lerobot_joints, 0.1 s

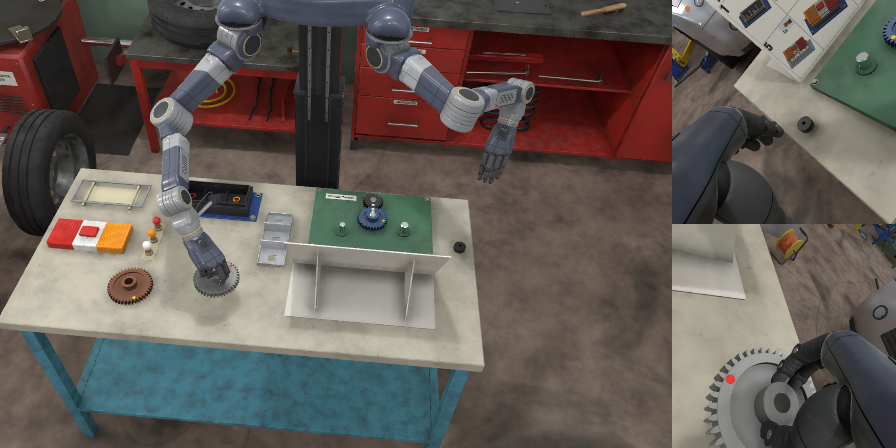R joints 37 59 -76 52 84 -53 -49, 619 -196 99, 0 0 -100, 63 78 0, 31, tips 15 23 124, 24 70 125, 6 69 125, -10 42 56, -22 42 51. L joints 47 86 105 88 -71 -109 -155, 183 550 204, 0 0 -100, -94 34 0, 96, tips 15 12 123, 21 -106 124, 4 -106 125, -13 -107 122, -28 -104 102. Torso joints 685. Base. Camera 1616 187 1416, -68 -4 -73, -10 99 4
{"right_j1.pos": 37.2, "right_j2.pos": 58.6, "right_j3.pos": -75.8, "right_j4.pos": 51.7, "right_j5.pos": 84.3, "right_j6.pos": -53.4, "right_j7.pos": -48.8, "right_grip.pos": 32, "right_thumb_x.pos": 15.1, "right_thumb_y.pos": 23.3, "right_thumb_z.pos": 124.2, "right_index_x.pos": 24.2, "right_index_y.pos": 69.7, "right_index_z.pos": 125.2, "right_middle_x.pos": 6.4, "right_middle_y.pos": 69.3, "right_middle_z.pos": 125.2, "right_ring_x.pos": -9.9, "right_ring_y.pos": 42.0, "right_ring_z.pos": 56.2, "right_little_x.pos": -21.6, "right_little_y.pos": 41.5, "right_little_z.pos": 51.0, "left_j1.pos": 46.6, "left_j2.pos": 85.6, "left_j3.pos": 104.8, "left_j4.pos": 88.2, "left_j5.pos": -70.7, "left_j6.pos": -109.0, "left_j7.pos": -155.2, "left_grip.pos": 100, "left_thumb_x.pos": 15.1, "left_thumb_y.pos": 12.0, "left_thumb_z.pos": 123.1, "left_index_x.pos": 21.1, "left_index_y.pos": -105.7, "left_index_z.pos": 124.2, "left_middle_x.pos": 4.0, "left_middle_y.pos": -106.2, "left_middle_z.pos": 125.3, "left_ring_x.pos": -12.5, "left_ring_y.pos": -106.9, "left_ring_z.pos": 121.5, "left_little_x.pos": -28.1, "left_little_y.pos": -104.4, "left_little_z.pos": 102.2, "t1.pos": 684.7, "forward.pos": 0.0, "left.pos": 0.0, "turn_left.pos": 0.0}

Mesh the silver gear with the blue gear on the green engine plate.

{"right_j1.pos": 42.4, "right_j2.pos": 58.9, "right_j3.pos": -79.7, "right_j4.pos": 64.3, "right_j5.pos": 79.1, "right_j6.pos": -53.9, "right_j7.pos": -37.1, "right_grip.pos": 17, "right_thumb_x.pos": 18.2, "right_thumb_y.pos": 55.3, "right_thumb_z.pos": 113.1, "right_index_x.pos": 21.7, "right_index_y.pos": 53.1, "right_index_z.pos": 120.1, "right_middle_x.pos": 5.9, "right_middle_y.pos": 53.6, "right_middle_z.pos": 119.1, "right_ring_x.pos": -10.0, "right_ring_y.pos": 42.1, "right_ring_z.pos": 56.1, "right_little_x.pos": -20.9, "right_little_y.pos": 40.7, "right_little_z.pos": 51.6, "left_j1.pos": 46.7, "left_j2.pos": 85.6, "left_j3.pos": 104.8, "left_j4.pos": 88.2, "left_j5.pos": -70.7, "left_j6.pos": -109.1, "left_j7.pos": -155.2, "left_grip.pos": 100, "left_thumb_x.pos": 15.0, "left_thumb_y.pos": 12.0, "left_thumb_z.pos": 123.1, "left_index_x.pos": 21.1, "left_index_y.pos": -105.7, "left_index_z.pos": 124.2, "left_middle_x.pos": 4.0, "left_middle_y.pos": -106.2, "left_middle_z.pos": 125.3, "left_ring_x.pos": -12.5, "left_ring_y.pos": -106.9, "left_ring_z.pos": 121.5, "left_little_x.pos": -28.2, "left_little_y.pos": -104.4, "left_little_z.pos": 102.2, "t1.pos": 684.2, "forward.pos": -0.1, "left.pos": 0.0, "turn_left.pos": 0.0}
